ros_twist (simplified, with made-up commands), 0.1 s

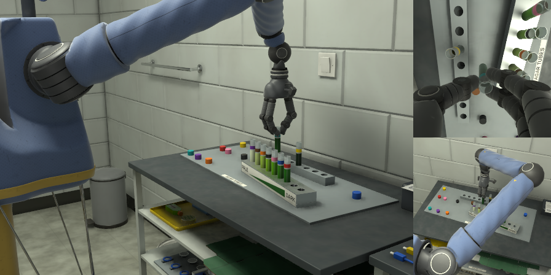R 802 -243 166, 0 0 -100, -99 13 0, 7, tips 0 -15 176, 15 15 178, -15 15 178. Camera -298 -1522 523, 52 83 -22, 84 -54 -3

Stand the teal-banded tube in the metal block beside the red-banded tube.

twist: {linear: {x: -0.099, y: -0.217, z: 0.000}, angular: {x: -0.07, y: 0.07, z: -0.15}}
gripper: {position: 0.000}
thumb: {thumb_x: 0.000, thumb_y: 0.000, thumb_z: 0.000}
index: {index_x: 0.000, index_y: 0.000, index_z: 0.000}
middle: {middle_x: 0.000, middle_y: 0.000, middle_z: 0.000}
